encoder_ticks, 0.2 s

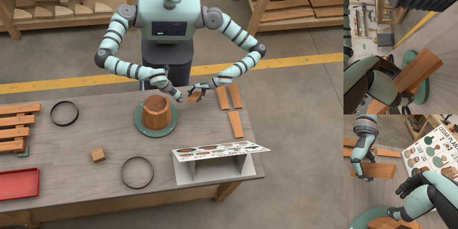R joints 95 42 -65 90 121 -80 42, 492 21 1035, -29 1 -96, 57 80 -17, 29, tips 12 18 104, 17 60 105, 3 60 105. L joints 41 66 -34 120 116 -57 -72, 451 136 939, 56 -34 -76, 47 88 -6, 30, tips 13 -18 104, 18 -61 105, 3 -61 105. Torso joints 226. Base. Camera 1271 -78 2381, -45 5 -89, 3 100 4
3124,2522,1309,3077,3422,1135,2531,29,12,18,104,17,60,105,3,60,105,2514,2798,1661,3410,3370,1402,1231,30,13,-18,104,18,-61,105,3,-61,105,226,0,0,2048

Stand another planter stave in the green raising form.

3156,2512,1274,3067,3420,1132,2643,29,12,18,104,17,59,105,3,60,106,2498,2776,1668,3445,3339,1419,1192,15,14,-30,102,17,-50,103,3,-57,104,226,0,0,2048
